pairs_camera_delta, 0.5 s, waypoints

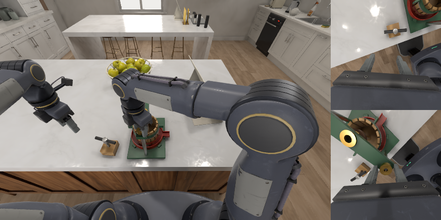R -99 80 527, 0 68 73, 73 50 -47, 43. L -364 60 499, 0 68 73, 90 32 -30, 60. Base. Head 0 47. Camera 683, 0 -68 -73

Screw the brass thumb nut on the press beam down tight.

R: position x=+0 y=+0 z=+0 rotation rx=-0.5 ry=-46.0 rz=-49.4 | L: position x=+0 y=+0 z=+0 | base forward=+0 left=+0 turn_left=+0.0 | head pan=+0.1 tilt=+0.0
